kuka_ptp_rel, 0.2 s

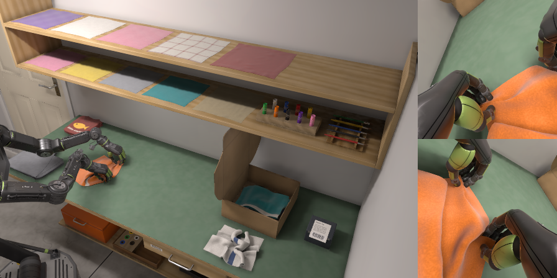R joints 64 -4 -88 71 26 -76 80, 529 115 15, 3 -1 -100, 100 3 3, 10, tips 16 41 120, 21 64 124, 4 67 124, -12 66 122, -28 68 109. L joints 39 21 -16 69 43 -67 -24, 624 236 16, 3 -3 -100, -87 48 -5, 11, tips 17 -40 120, 21 -64 124, 4 -67 124, -13 -66 122, -28 -68 109. Torso joints 441. Base. Camera 586 -1525 1384, 27 77 -58, 94 -33 0

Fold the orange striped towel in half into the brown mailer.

R: PTP_REL {A1 -0.09, A2 0.10, A3 -0.08, A4 0.18, A5 -0.29, A6 0.06, A7 0.22}
R: GRIP(0.0)
R: SET_thumb({thumb_x -0.1, thumb_y 3.1, thumb_z -0.4})
R: SET_index({index_x 0.9, index_y -1.3, index_z -0.1})
R: SET_middle({middle_x 0.0, middle_y -3.5, middle_z 0.6})
R: SET_ring({ring_x 0.0, ring_y -2.1, ring_z 0.0})
R: SET_little({little_x 0.0, little_y -1.3, little_z 0.0})
L: PTP_REL {A1 -0.07, A2 0.07, A3 0.03, A4 0.18, A5 0.03, A6 -0.09, A7 0.06}
L: GRIP(0.0)
L: SET_thumb({thumb_x 0.0, thumb_y -2.0, thumb_z 0.4})
L: SET_index({index_x 0.1, index_y 1.8, index_z 0.4})
L: SET_middle({middle_x 0.0, middle_y 2.1, middle_z 0.8})
L: SET_ring({ring_x 0.0, ring_y 2.4, ring_z 0.0})
L: SET_little({little_x 0.9, little_y 2.4, little_z 0.0})
